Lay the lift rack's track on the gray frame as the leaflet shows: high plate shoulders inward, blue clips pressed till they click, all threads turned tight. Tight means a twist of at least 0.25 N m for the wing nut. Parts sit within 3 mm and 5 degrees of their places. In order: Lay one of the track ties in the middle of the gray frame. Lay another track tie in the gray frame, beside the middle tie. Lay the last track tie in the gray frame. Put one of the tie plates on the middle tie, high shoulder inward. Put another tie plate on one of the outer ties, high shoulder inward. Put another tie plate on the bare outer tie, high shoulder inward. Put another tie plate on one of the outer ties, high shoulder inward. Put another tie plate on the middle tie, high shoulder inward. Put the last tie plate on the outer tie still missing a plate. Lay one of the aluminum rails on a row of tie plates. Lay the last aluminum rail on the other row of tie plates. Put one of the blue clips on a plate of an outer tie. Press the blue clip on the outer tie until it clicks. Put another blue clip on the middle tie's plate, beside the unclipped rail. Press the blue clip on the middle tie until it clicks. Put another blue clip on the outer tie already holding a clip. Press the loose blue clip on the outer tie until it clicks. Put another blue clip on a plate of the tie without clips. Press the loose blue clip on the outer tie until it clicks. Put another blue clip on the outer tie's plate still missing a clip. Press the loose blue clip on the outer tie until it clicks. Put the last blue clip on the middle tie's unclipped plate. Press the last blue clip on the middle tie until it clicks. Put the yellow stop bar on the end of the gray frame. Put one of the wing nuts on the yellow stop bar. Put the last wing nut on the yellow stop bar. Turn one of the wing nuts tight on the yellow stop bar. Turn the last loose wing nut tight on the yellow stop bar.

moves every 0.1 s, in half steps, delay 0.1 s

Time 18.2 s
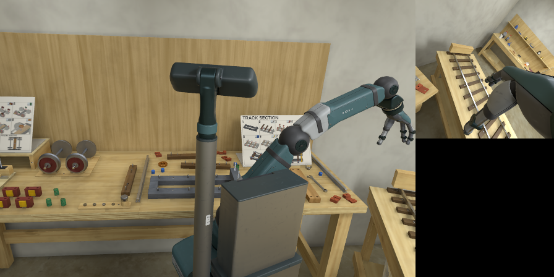C522 R678598510500600501597500524096t515488623i521606624m504606625e576589480

hold
Rm500498500
Ri498500500m500481499
Ri496500500m500456485
Ri495500500m501445462
Rm502459456
Ri498500500m502482469
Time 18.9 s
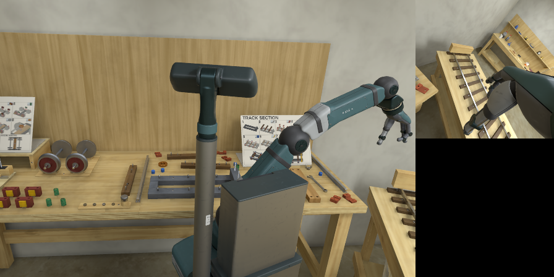C522 R678598510500600501597500524076t515488623i517605624m505553599e576589480

Rm501496487
Rm500499494
Rm500500495
R500496500
R500490500e500490500
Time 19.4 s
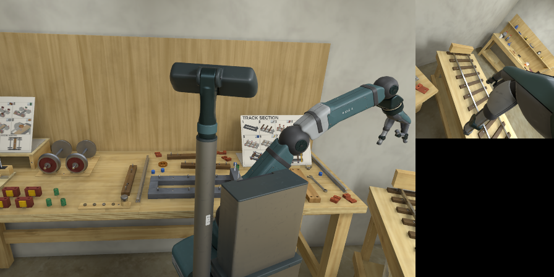C522 R678598510500600501597500524072t515488623i516605624m506544575e576589480

R500480500e497476500
R500468500e497464500
R500460500e500460500
R500452500e504460501
R500446500e510464501
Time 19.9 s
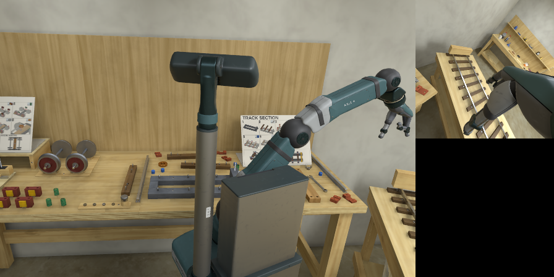C522 R678590510500600501597500524072t515488623i516605624m506544574e576583480

R500448500e508464503
R500456500e504460501
R500458500e500458500
R500460500e497456500
R500458500e500456500
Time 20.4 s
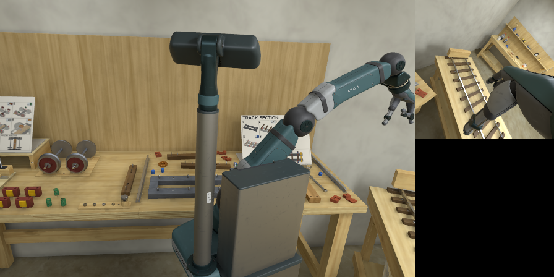C522 R678577510500600500597500524072t515488623i516605624m506544574e578573481

R500456500e500458500
R500458500e500458500
R500458500e500458500
R500458500e499456499
R500458500e499456499
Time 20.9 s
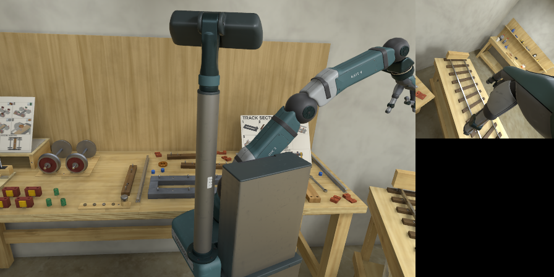C522 R678566510500600501597500524072t515488623i516605624m506544574e578561481

R500458500e500456500
R500456500e500456500
R500454500e500456500
R500454500e500456500
R500458500e497454500
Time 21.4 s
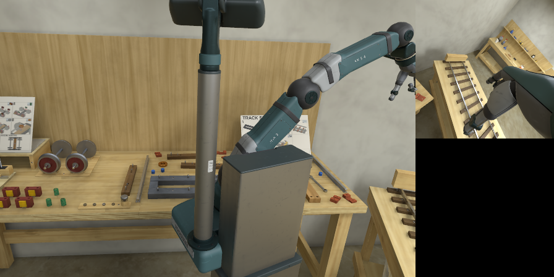C522 R678554510500600501597500524072t515488623i516605624m506544574e578550481

R500458500e499456499
R500458500e499456499
R500460500e496454499
R500468500e489448497
R499478501e490462499
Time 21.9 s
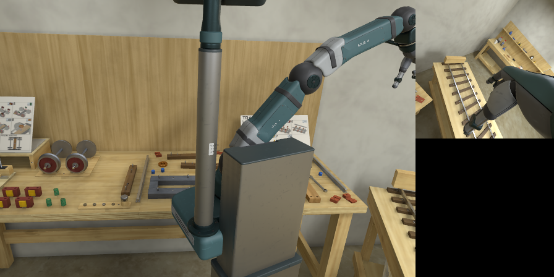C522 R678544510500600501597500524072t515488623i516605624m506544574e577538480

R499490501e496482499
R500496500
hold
hold
hold
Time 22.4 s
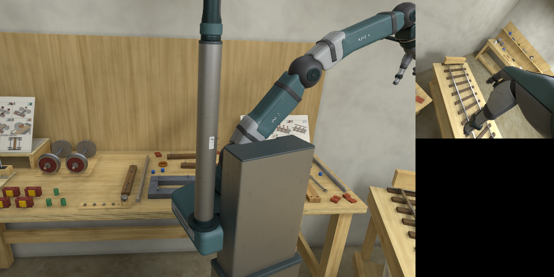C522 R678542510500600501597500524072t515488623i516605624m506544574e576533480

R501526501497496497500t500508501i499493501
R503556503494492497500t500512501i500489501
R503582506492488494500t500514501i500487501
R504596507490484493500t500513500i500487500
R507606507490482493500t500513500i500487500
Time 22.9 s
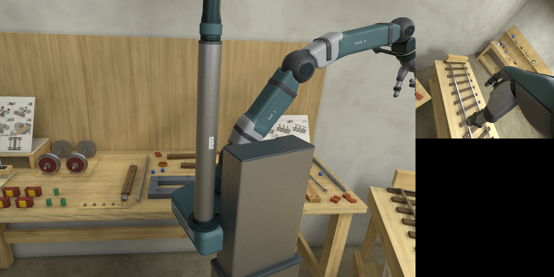C522 R679555511503600496595498530052t515501624i515592625m506544574e570529479

R507608507490482493500t500505500i500495500
R507610507490484493500t501519499i501482499m500500498
R506608509489484491500t500504500i500495500m500500501
R506608509489482491500t501520497i502480497m500500498
R506608509487482493500t499495500i499506500m500500501
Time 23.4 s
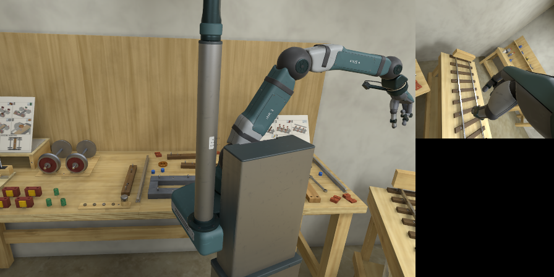C522 R681583512511599488589496545026t516518624i516575625m506544574e566527479

R507610507489484494500
R507610507489484491500
R506610509489484491500
R504610507489484491500
R506610506489484491500
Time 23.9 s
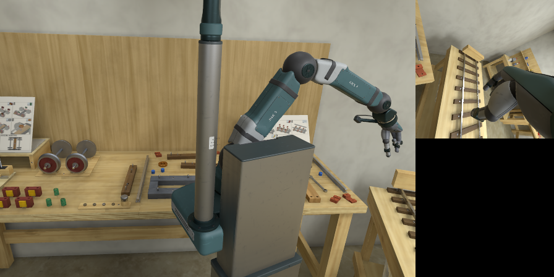C522 R683612514520596480581496559033t515514624i515580625m506544574e572530481

R507610507489484491500
R506610509489484491500
R504608507489484491500
R504608507489484491500
R506610509487484493500
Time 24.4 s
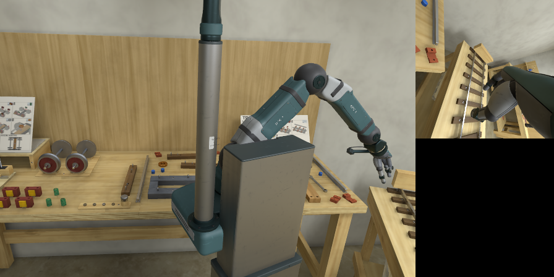C522 R685641515531591473571497570034t515513624i515580625m506544574e582539485

R507604507487486493500
R506594506490486493500
R501576504493490493500
R501556504494492494500
R501530504
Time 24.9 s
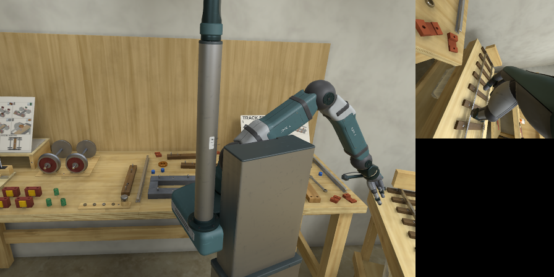C522 R687665516539586469562500578034t515513624i515580625m506544574e594552489

hold
hold
hold
hold
hold
B500500505
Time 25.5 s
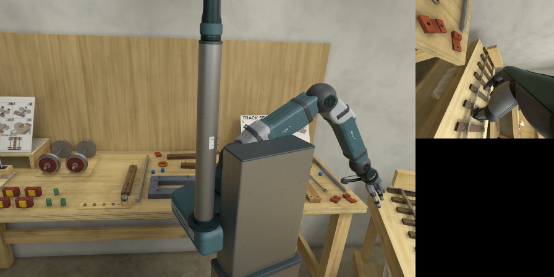C522 R687668517540586469561500579034t515513624i515580625m506544574e595555490

B500500514
B500500526
B500500537
R499500501 B500500547
B500500555
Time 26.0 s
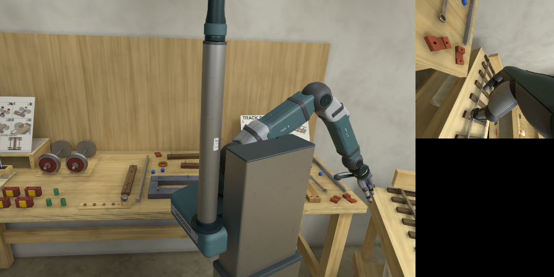C522 R682668529543586472555500584034t515513624i515580625m506544574e593555494

B500500562
B500500569
R499498501 B500500574
B500500578
B500500581
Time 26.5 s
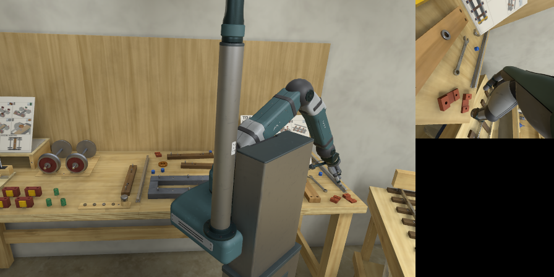C522 R659668563548586484533500595034t515513624i515580625m506544574e582555506

B500500583
B500500583
B500500581
B500500577
B500500573
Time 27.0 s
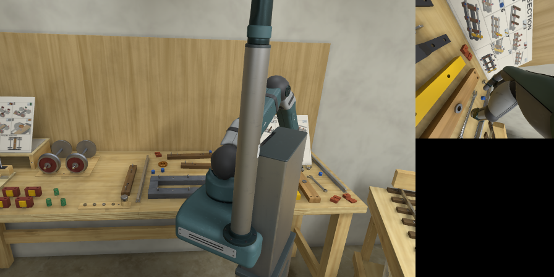C522 R621668595551586498503500600034t515513624i515580625m506544574e565555518

B500500567
B500500561
R500500500 B500500552
B500500543
B500500533
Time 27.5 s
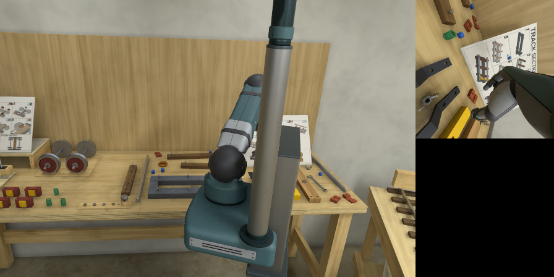C522 R588668610550586510481500598034t515513624i515580625m506544574e549555523

R500500500 B500500523
R501500499 B500500513
B502500504
R501500499 B508500500
B517500499
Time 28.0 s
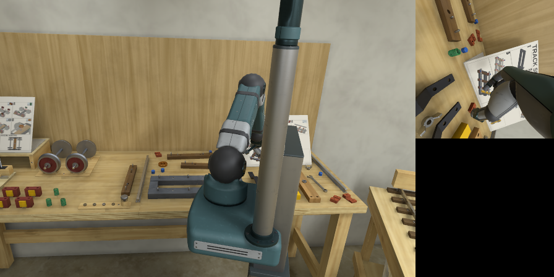C522 R579668613549586513475500597034t515513624i515580625m506544574e544555524

B526500499
B534500500
B542500500
B550500500
B556500500
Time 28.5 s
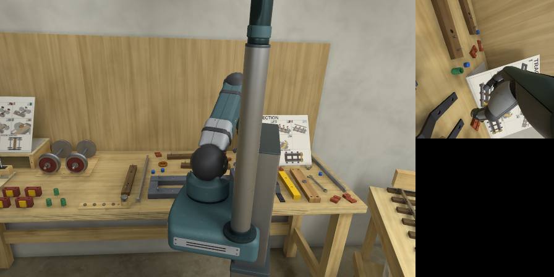C522 R563668616549586513475500597034t515513624i515580625m506544574e529555527

B561500500
B566500500
B570500500
B572500500
B572500500
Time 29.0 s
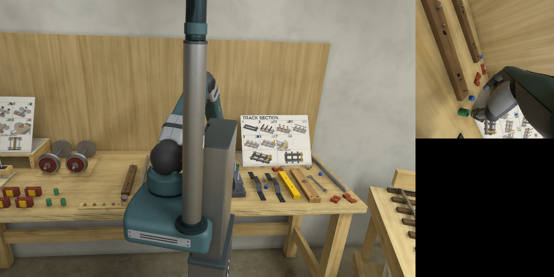C522 R529668623549586513475500597034t515513624i515580625m506544574e497555533

B572500500
B571500500
B569500499
B565500499
B561500500
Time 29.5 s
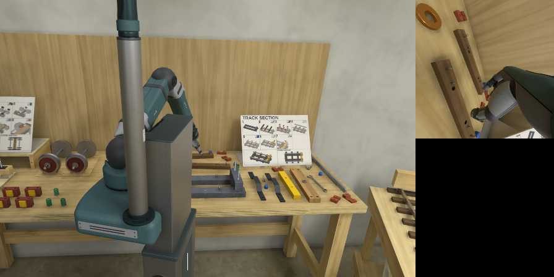C522 R492668630550586513475500597034t515513624i515580625m506544574e460555541

B555500500
B549500500
B541500500
B533500500
B525500500
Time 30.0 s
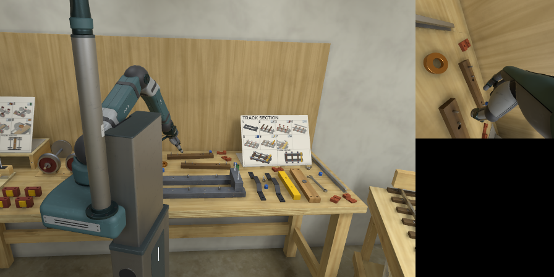C522 R467668635550586513475500597034t515513624i515580625m506544574e433555546

B516500500
hold
B501500491
R503500500 B500500474
R501500501 B500500455
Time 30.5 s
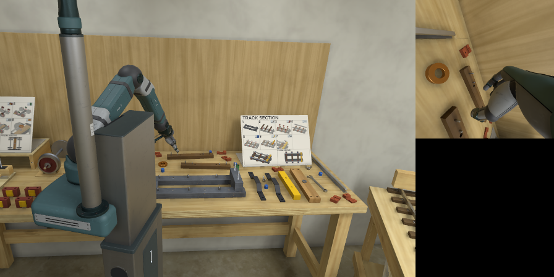C522 R464668635550586512477500597034t515513624i515580625m506544574e426555547

R500500500 B500500443
B500500440
B500500446
B500500460
B500500479
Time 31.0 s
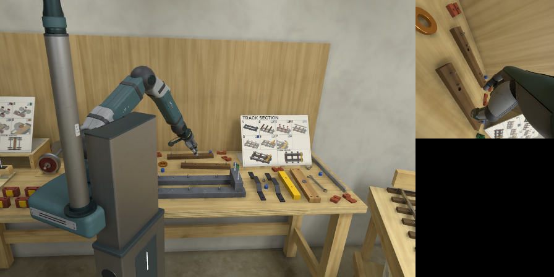C522 R494668623551586502496500600034t515513624i515580625m506544574e439555544

R499500501
hold
hold
hold
R511514509
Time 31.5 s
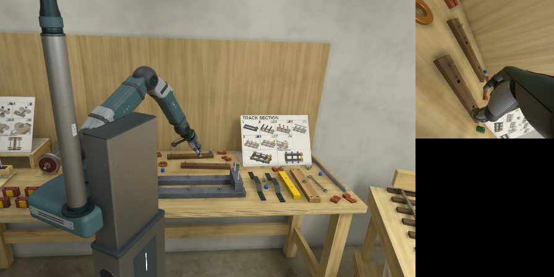C522 R497668622551586501498500600034t515513624i515580625m506544574e442555543

R523528520500502500500
R532538527
R532540527
R524538521
R515530516
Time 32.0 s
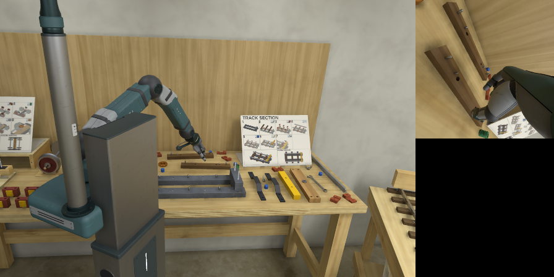C522 R503676627551586500499500600034t515513624i515580625m506544574e445564547

R508516509
R503506503
R501500499500500500500
hold
hold
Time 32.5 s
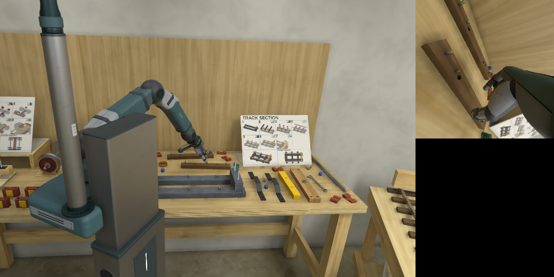C522 R505679629551586500500500600034t515513624i515580625m506544574e447569549

R497514500
R496526501501498499500
R494532503
R496532501
R497532500
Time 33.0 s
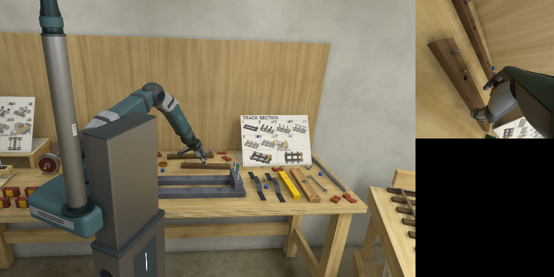C522 R504684629552586500499500600034t515513624i515580625m506544574e447572550

R499530501
R499520501
hold
hold
Rt500506500i500495500
hold
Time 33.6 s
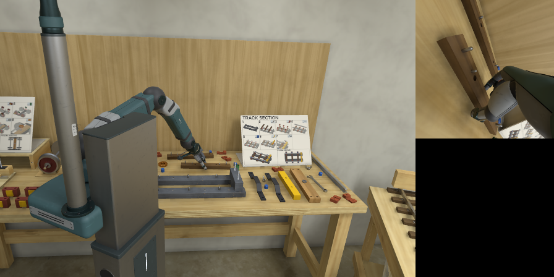C522 R504689629552586501499500600034t515513624i515580625m506544574e448576552

Rt500506500i500495500
Rt500504500i500496500
Rt500504500i500496500
Ri500496500
Rt500504500i500501500
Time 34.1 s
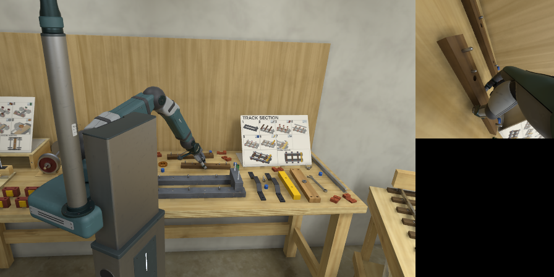C522 R504689629552586501499500600023t515521624i515574625m506544574e448576552

Rt500504500
Rt500503500i500496500
Rt501508498i501489498m500500497
Rt501513497i502484497
Rt501514496i502485497m500500497
Rt501515496i502485497m500500497
Rm500500497
R500498500m500500497
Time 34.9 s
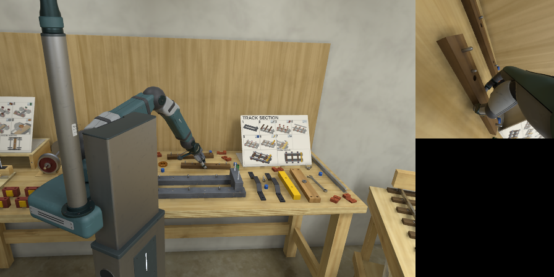C522 R504689629552586501499500600018t515524624i515572625m506544570e448576552

R500486500m500500497
R497474500
R479468501500496500500i501484497m500500497
R456468504500492500500
R432468508500490500500
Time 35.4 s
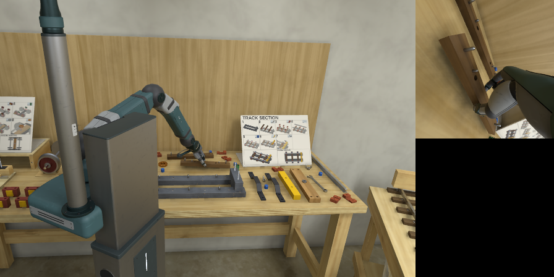C522 R502685629552586501498500600018t515524624i515572625m506544566e447572551

R414466510500488500500m500501498
R402466507500484500500
R400466504500484500500
R398466502500484500500
R397464498500484500500
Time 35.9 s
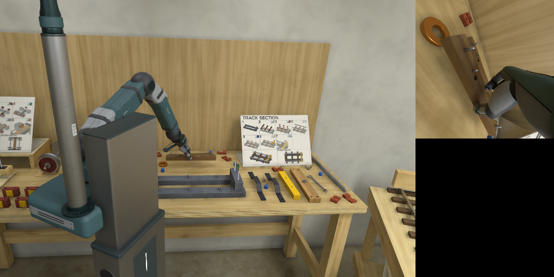C522 R480677631552585508486500599019t515524624i515572626m506545563e436560551

R398464494500484500500
R398464491499484501500
R398464488499484501500
R400464484500484500500
R401462480500484500500
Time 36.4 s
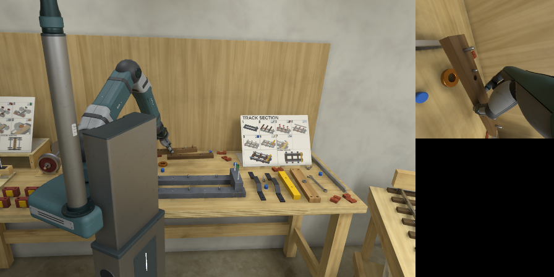C522 R454667630550585515471500596019t515524624i515572626m506545563e423548547

R401462477500484500500
R403462473499482501500
R403462470499482501500
R404462466500482500500
R405460461500482500500
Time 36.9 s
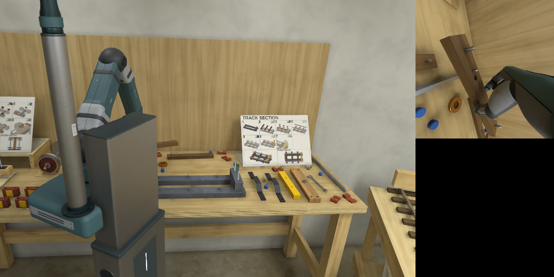C522 R428658623547585523457500590019t515524624i515572626m506545563e412537539

R410460457499482501500
R412460454499482501500
R418462454500482500500
R425464456500484500500
R441472463499488501500
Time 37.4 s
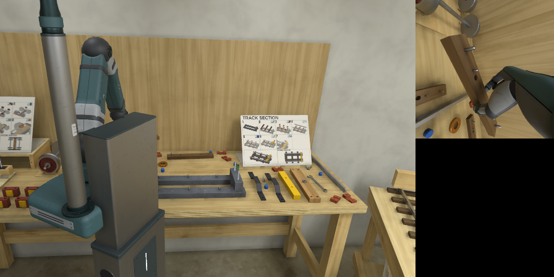C522 R406648612543585530442500582019t515524624i515572626m506545563e403528525

R456480473499490501500
R476488487
R490496496
hold
hold
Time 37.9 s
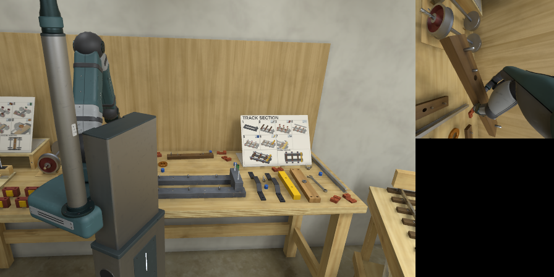C522 R396643606540585533436500577019t515524624i515572626m506545563e400524518

R500498500
Rt500514497i503484496 B500500507
B500500520
B500500537
R499500499 B500500551
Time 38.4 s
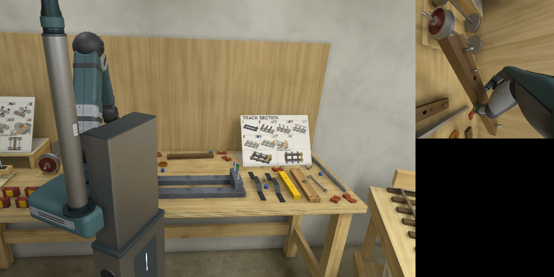C522 R393643606539585534435500576019t515524624i516571625m506545563e399524517

B500500562
R499498499 B500500569
R499498499 B500500573
B500500575
B500500573
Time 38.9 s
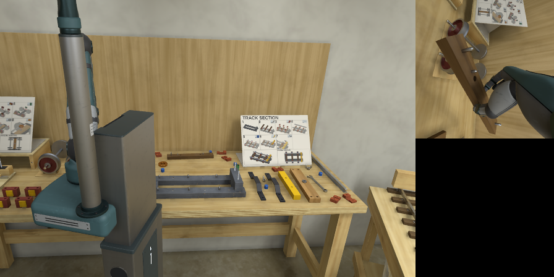C522 R365643597531586542419500559019t515524624i516571625m506545563e391524512

B500500567
B500500558
B500500547
B500500533
R501500501 B500500518
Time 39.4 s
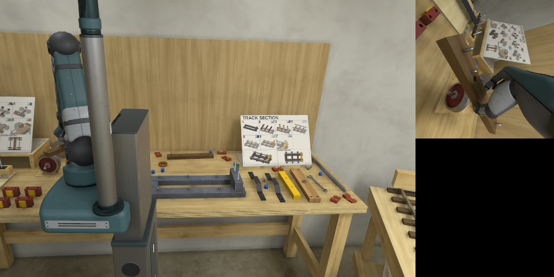C522 R339643582520585548408500539019t515524624i516571625m506545563e384524506

B499500505
B494500500
R500498500 B487500499
Rt502515496i501485496 B480500499
B474500500
